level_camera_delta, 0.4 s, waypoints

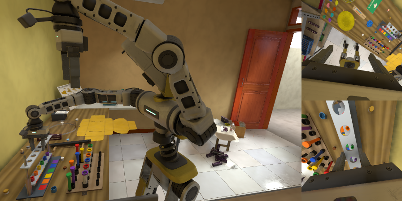R -571 530 801, -1 100 1, -97 0 -23, 39. L -212 82 454, 0 100 0, -56 0 83, 110. Base. Camera 693, 2 27 96, 100 -7 0

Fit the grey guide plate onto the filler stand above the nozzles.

R500552499500500500488 L500500500 B500500500
